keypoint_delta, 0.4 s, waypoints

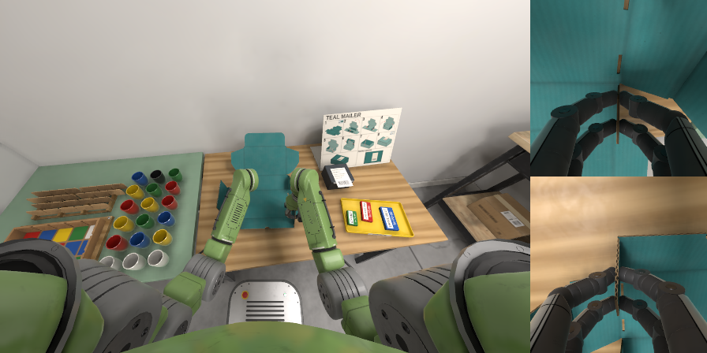R 127 722 320, 0 100 0, -100 0 -1, 0, tips 19 -7 145, 18 5 146, -18 4 145, -18 -8 145. L -104 726 460, -14 88 46, -99 -11 -10, 0, tips 18 5 145, 18 -7 146, -18 -6 146, -18 6 146. Base. Head 0 54. Camera 798, 0 81 58, 100 0 0

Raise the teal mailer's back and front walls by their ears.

R499508543499495447499494448t500530480i500461469m500460468r500539471 L511529460488465546487466548t500470480i500541468m500540468r500460469 B500500500
